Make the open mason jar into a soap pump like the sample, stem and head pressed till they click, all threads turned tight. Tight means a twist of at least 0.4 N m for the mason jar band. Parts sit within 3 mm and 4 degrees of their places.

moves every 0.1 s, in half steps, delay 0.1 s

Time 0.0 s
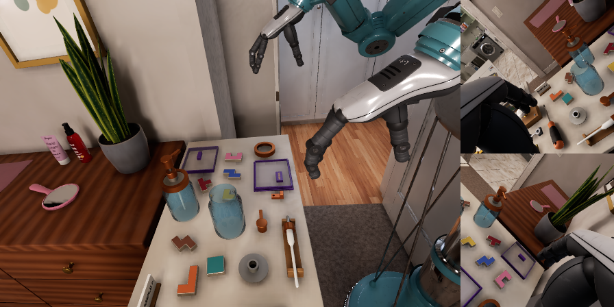C536 R526553412500600500400500499096t515488623i521606624m504606625e599551439 L537557313500600500600500501096t515512623i521394624m504394625e600564289

hold
R500504500 L500504500e493504487
R500516500e500512506 L500516500e488514477
R500532500e501524509 L500532500e492530485
R500544500e503536509 L500544500e501542496
R500554500e506542508 L500554500e510548503
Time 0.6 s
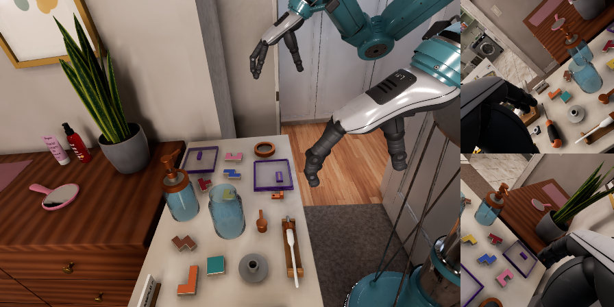C536 R526560412500600500400500499096t515488623i521606624m504606625e600556440 L537563313500600500600500501096t515512623i521394624m504394625e599570286

R500552500e504542508 L500552500e509548505
R500544500e500540506 L500544500e502544507
R500542500e498538506 L500542500e501542509
R500542500e500538506 L500542500e501544509
R500542500e498538506 L500540500e500544508
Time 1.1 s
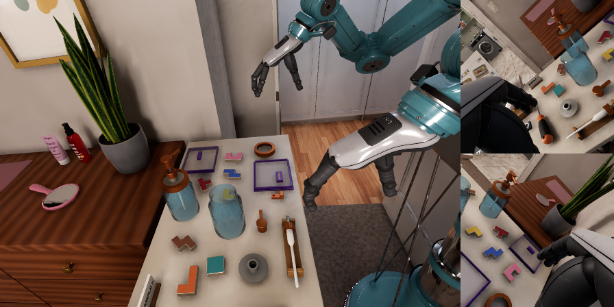C536 R526573412500600500400500499096t515488623i521606624m504606625e600567442 L537576313500600500600500501096t515512623i521394624m504394625e600582287

R500540500e498538508 L500540500e500544508
R500538500e497536510 L498540499e499542510
R500530500e493532510 L500532500e491540510
R500516500e493518508 L500518500e490524505
hold
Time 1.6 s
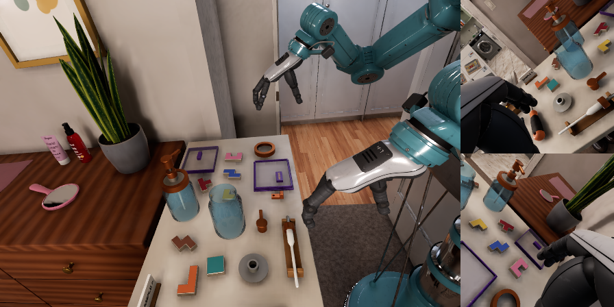C536 R526581412500600500400500499096t515488623i521606624m504606625e599575444 L537585313500600500600500501096t515512623i521394624m504394625e599592289

L500500500
hold
L500502500
hold
hold
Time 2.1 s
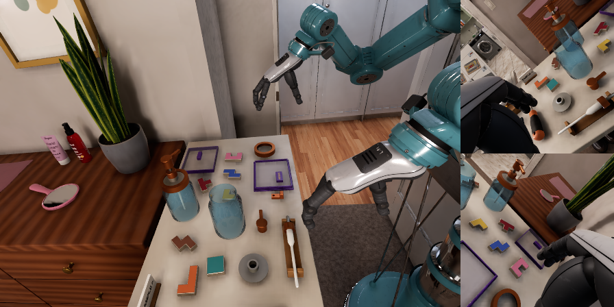C536 R526581412500600500400500499096t515488623i521606624m504606625e599575444 L537584313500600500600500501096t515512623i522394624m504394625e599592289

Li501500500
Li502500500m501500500
Lm502500500
Li502500500
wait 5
Ri501500500
Ri502500500m501500500
Rm502500500
Rm502500500
hold
Ri501500500
hold
Lt500499500i500503501m500501500
L485512502500502500500t500494501i500510501m500507500e490498484
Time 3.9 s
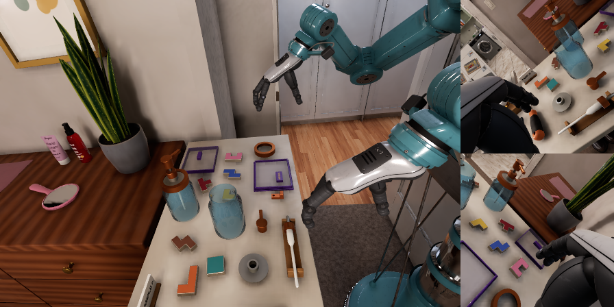C536 R526581412500600500400500499096t515488623i524605624m506606625e599575444 L537585313500600500600500501096t515512623i524395624m506394625e599592289

L461526505500504500500t500489501i500515501m500512500e478496462
L437544508500508500500t500485501i500512500m500512500e468492442
L420556509500510500500t500487500i500510499m500512500e460484433
R500500500 L411564510500510500500t500488500i500511500m500512500e454476433
L409564510502512501500t500487500i500512500m500512500e448468438
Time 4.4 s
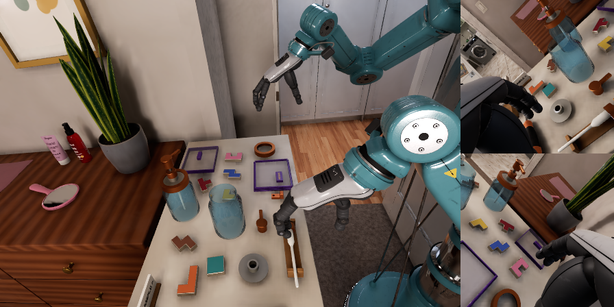C536 R526581412500600500400500499096t515488623i524605624m506606625e599575444 L522595314501600499600499495070t515496624i524412625m506409625e593590279

L409566510502512501500t500487500i500513500m500512500e447460448
L409564510502512501500t500489500i500505500m500512500e445454460
L418558508502510501500t500497500i500505500m500505500e449456476
L431548506501508503500t500498500m500505500e463468497
L456530505t500501500i500501500m500501500e481482509
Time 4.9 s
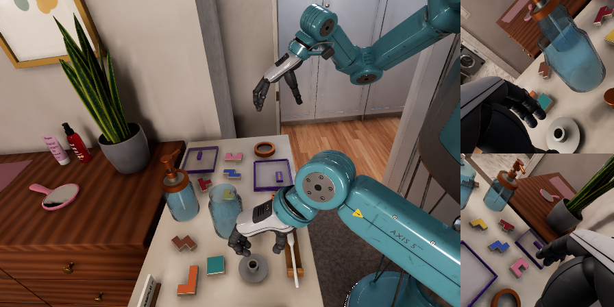C536 R526581412500600500400500499096t515488623i524605624m506606625e599575444 L499611316501600499599498486042t515482624i524425625m506424625e578580267

Lt501485497i499507499m500508498
L497500503t500498500i500501500m501501500
Li500499500
Li501497500
L500510500m500499500
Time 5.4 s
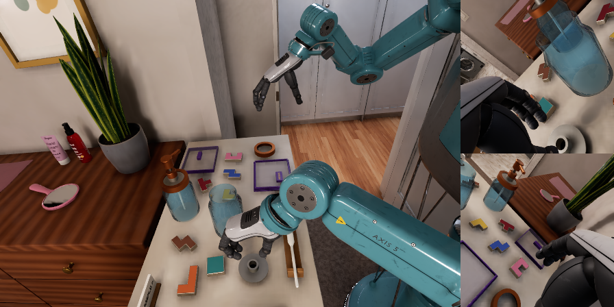C536 R526581412500600500400500499096t515488623i524605624m506606625e599575444 L495614317500600500599500485037t515479624i524427625m507427625e576577268

L500526500
L502534501
L502536501t500498500m500501500
L500534500t500493500i500506500m500506500
L500528500t500488500i500511500m500512500
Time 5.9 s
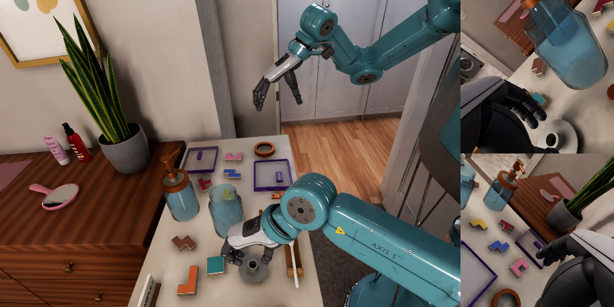C536 R526581412500600500400500499096t515488623i524605624m506606625e599575444 L495622317500600500599500485035t515478624i524428625m507428625e578579269

L500518500i500511500
L500512500t500498500i499500500m500501500
L500506500t500495499i499500500m500501499
Lt501491497i499501499m499502498
hold
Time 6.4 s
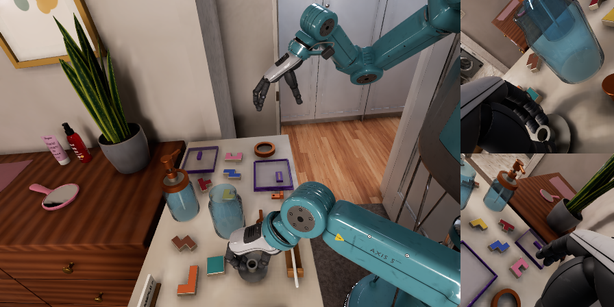C536 R526581412500600500400500499096t515488623i524605624m506606625e599575444 L495625317500600500599500484020t515470624i524434625m507435625e578580270

Lt500491497i500504499m500506498
Lt500493498
hold
hold
L500482500
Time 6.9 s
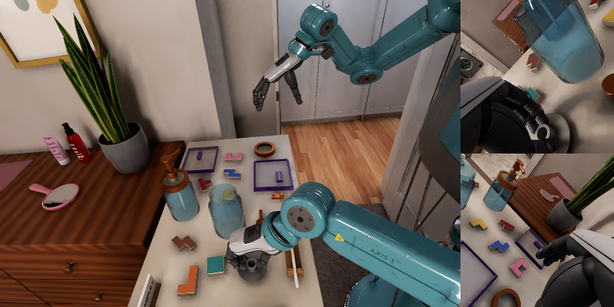C536 R526581412500600500400500499096t515488623i524605624m506606625e599575444 L495625317500600500599500484017t516468624i524436625m507436625e578580270

L499456502501502498500
L496426505500504500500
L495408511500506500500
L489402522500508500500
L482402536500510500500
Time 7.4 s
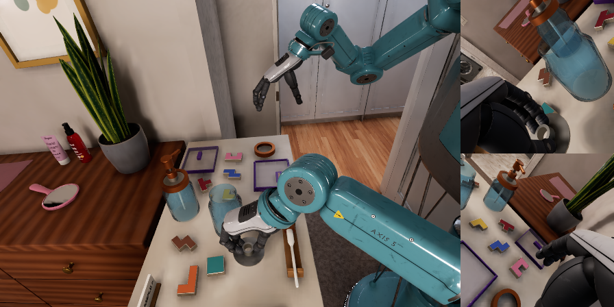C536 R526581412500600500400500499096t515488623i524605624m506606625e599575444 L495608319500600500598500481017t516468624i524436625m507436625e575576269

L476412551501512498500
L469424566501512498500
L465442579500510500500e457432558
L463462587500510500500e459422559
L466488575500508500500e471430552
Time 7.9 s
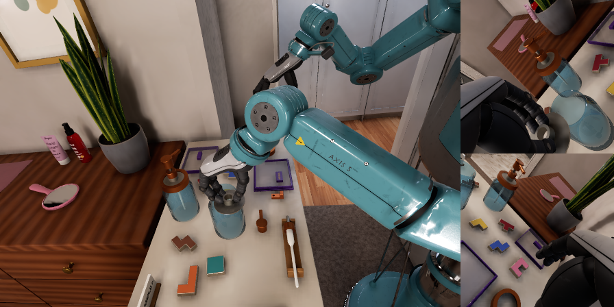C536 R526581412500600500400500499096t515488623i524605624m506606625e599575444 L487588335501600500596499471017t516468624i524436625m507436625e563562280

L474514557501506503500e485452541
L484520531501504503500e494476525
hold
hold
L500502500
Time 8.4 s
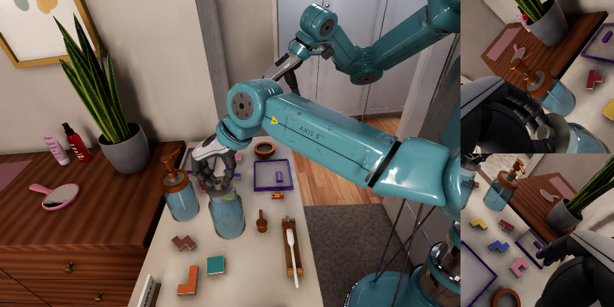C536 R526581412500600500400500499096t515488623i524605624m506606625e599575444 L482590345501600500595499467017t516468624i524436625m507436625e559550290

hold
L502506501
L506512500
L507516498e499504489
L503516499e497498489
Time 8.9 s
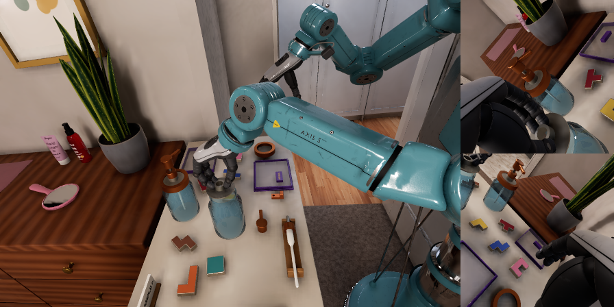C536 R526581412500600500400500499096t515488623i524605624m506606625e599575444 L483592346500600500594500467017t516468624i524436625m507436625e559552289

L500510500e498496493
L500508500e499498496
L500506500e497496495
L500508500e497496495
L500508500e499496497
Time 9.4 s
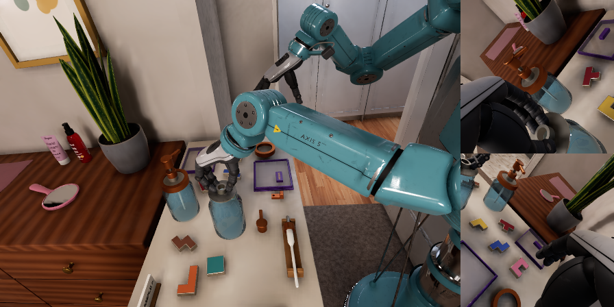C536 R526581412500600500400500499096t515488623i524605624m506606625e599575444 L483594346500600500595500467017t516469624i524437624m507437624e559550287

hold
Lt499492498m500504499
hold
hold
L501500498
L501492498
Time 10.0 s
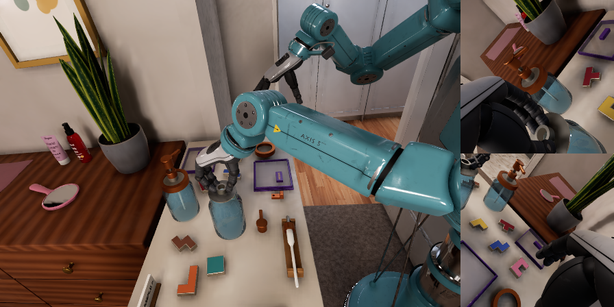C536 R526581412500600500400500499096t515488623i524605624m506606625e599575444 L483594346500600500595500467017t515469624i524437624m507437625e559550287

L500482500e493484496
L499478502e492478493
L500482500
hold
hold
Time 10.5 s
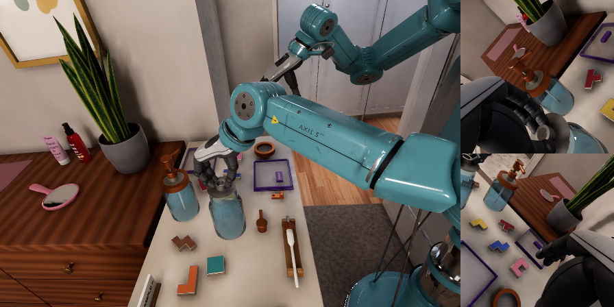C536 R526581412500600500400500499096t515488623i524605624m506606625e599575444 L483590346500600500595500467017t515469624i524437625m507436625e557547286

hold
L500508500495500503500
L502514501491500503500
L502516501493500502500e499494504
L500514500e496490499
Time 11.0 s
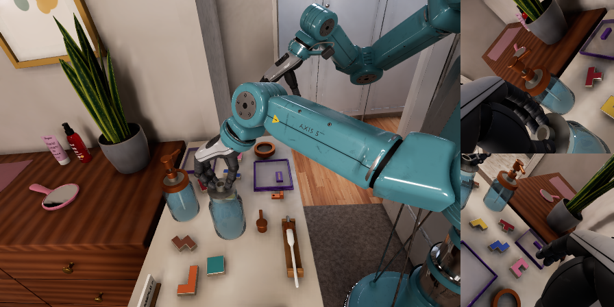C536 R526581412500600500400500499096t515488623i524605624m506606625e599575444 L483592345499600496595500467017t515469624i524437625m507436625e557547286

L499510497e497492497
L500508500e498496499
L500506500e499498497
L500508500e496496499
hold
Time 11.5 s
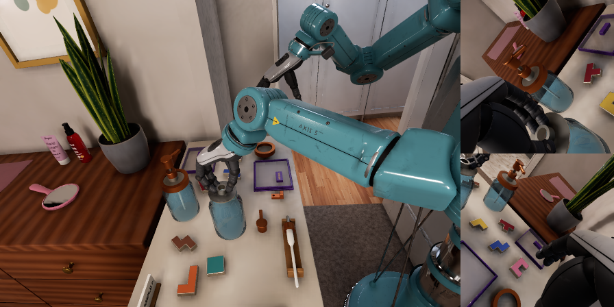C536 R526581412500600500400500499096t515488623i524605624m506606625e599575444 L483594345498600496595500467017t515469624i524437624m507437625e557545286

hold
hold
hold
L500498500
L501490498e495486496
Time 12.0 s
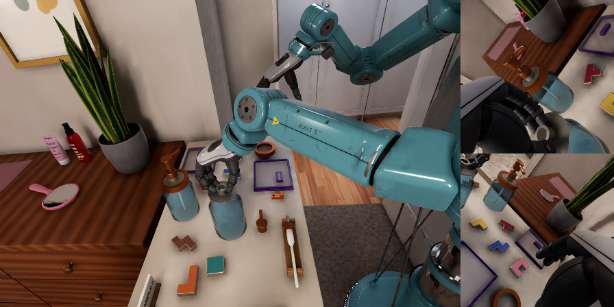C536 R526581412500600500400500499096t515488623i524605624m506606625e599575444 L483594345498600496595500467017t515469624i524437624m507437625e557545286

L500480500e492480498
L500478500t501491498i499503500m499505498e495480496
L502486501
hold
hold
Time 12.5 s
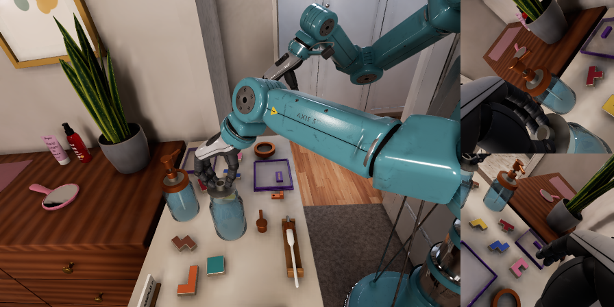C536 R526581412500600500400500499096t515488623i524605624m506606625e599575444 L484590345499600495595500467017t515468624i523437625m506436625e556541285

hold
L501508496504500499500
L502514492509500499500
L502516494509500499500
L501512498
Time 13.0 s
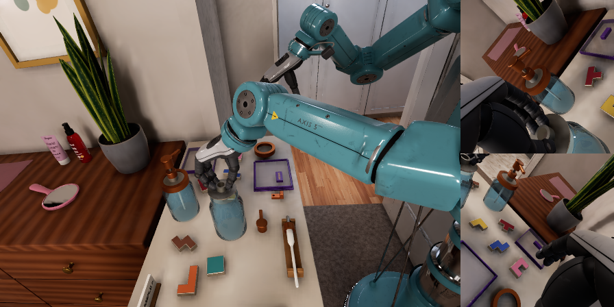C536 R526581412500600500400500499096t515488623i524605624m506606625e599575444 L484591345499600499595500467017t516468624i523437625m506436625e556543283

L502510501
L500508500
L500508500
L500508500
hold
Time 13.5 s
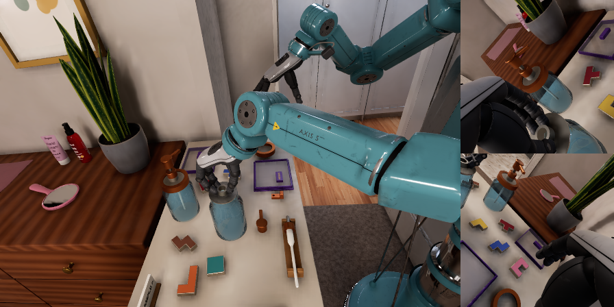C536 R526581412500600500400500499096t515488623i524605624m506606625e599575444 L484594345499600501595501467017t516469624i523437625m506437625e556544282

hold
hold
hold
L500498500
L500488500
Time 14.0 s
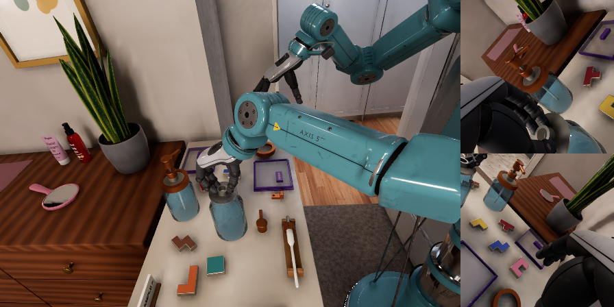C536 R526581412500600500400500499096t515488623i524605624m506606625e599575444 L484594345499600501595501467017t515469624i523437625m506437625e556544282

L500480500
L500478500
L500486500
hold
hold
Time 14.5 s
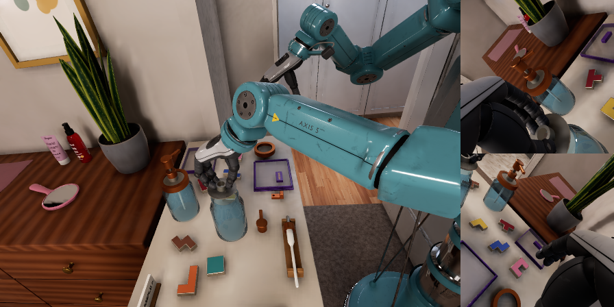C536 R526581412500600500400500499096t515488623i524605624m506606625e599575444 L484590344499600501595501467017t516469624i523437625m506437625e556543281

L503504497
L506510494
L504514495t499492498i499504499
L499512497
L500506500
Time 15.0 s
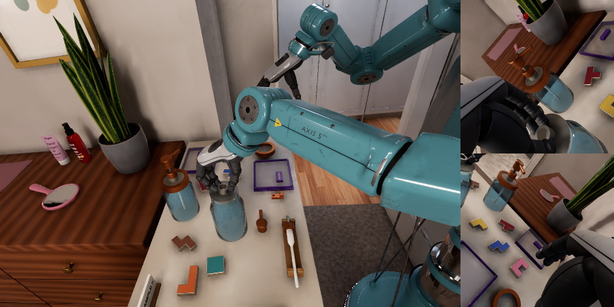C536 R526581412500600500400500499096t515488623i524605624m506606625e599575444 L484592344500600501595501467017t515469624i523437625m506437625e556544280

L500502500
hold
hold
L500502500
L500506500
L500508500
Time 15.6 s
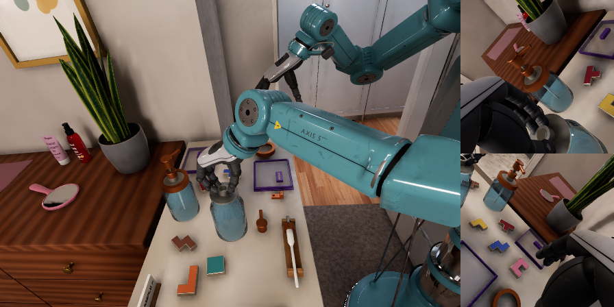C536 R526581412500600500400500499096t515488623i524605624m506606625e599575444 L484593344500600501595501467017t515469624i523437625m506437625e556544280

L500506500
L500506500
L500506500
hold
hold
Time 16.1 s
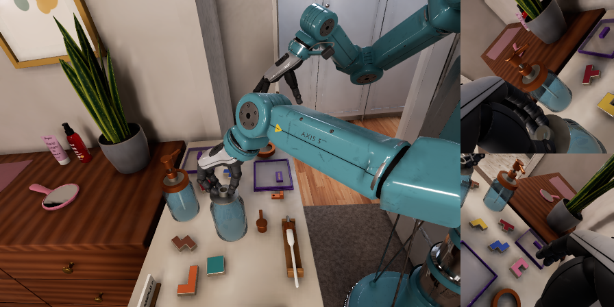C536 R526581412500600500400500499096t515488623i524605624m506606625e599575444 L484594344499600501595501467017t515469624i523437625m506437624e556545281

L500504500t499491497m501503499
L502504501
hold
hold
L499502502
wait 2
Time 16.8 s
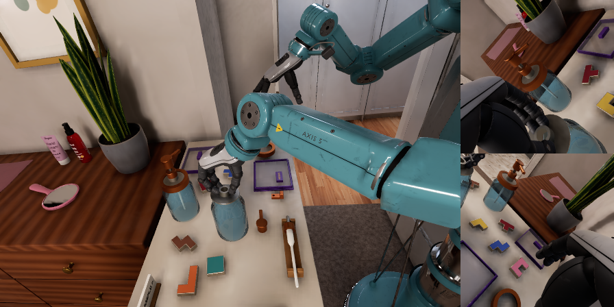C536 R526581412500600500400500499096t515488623i524605624m506606625e599575444 L485594344499600500595501467017t514469624i523438625m507437624e556545281

hold
L500504500
hold
Lt501491498
hold
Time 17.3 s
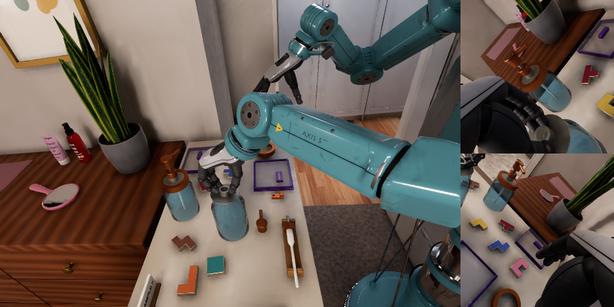C536 R526581412500600500400500499096t515488623i524605624m506606625e599575444 L485594344499600501595501467017t514469624i523438625m507437624e556545281

hold
hold
hold
hold
hold
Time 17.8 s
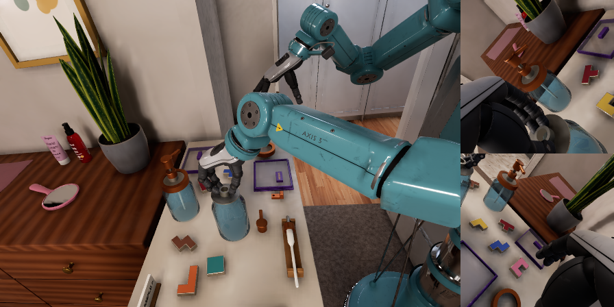C536 R526581412500600500400500499096t515488623i524605624m506606625e599575444 L485595344500600500595501467017t514469624i523438625m507436625e556545281

L500498500
L500496500t501493499i500502499m500503500
Lt500498500i500501500m500501500
L500496500t500501500i500499500m500499500
Lm500499499
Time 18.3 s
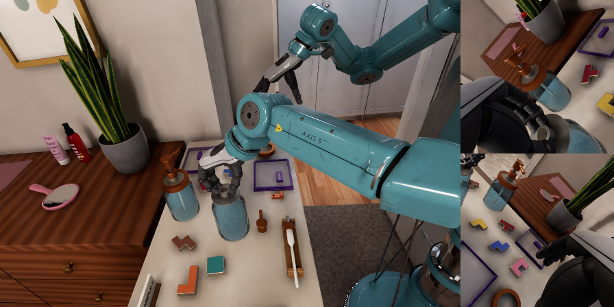C536 R526581412500600500400500499096t515488623i524605624m506606625e599575444 L485594344500600500595501467018t515470625i523437625m507436625e556545281

Lt500502500i500498500m500498500
Lt500502500i500497500m500497500
Lm500498500
Lt500502499
hold
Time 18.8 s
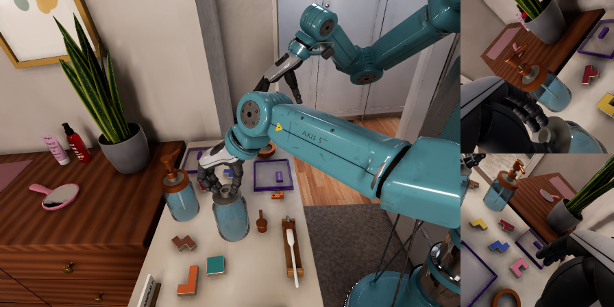C536 R526581412500600500400500499096t515488623i524605624m506606625e599575444 L485594344499600501595501467024t514473625i523434625m507433625e556545280

hold
Lt500502500i500497500m500498500
Lt501502500m500497500
Li500497500
hold
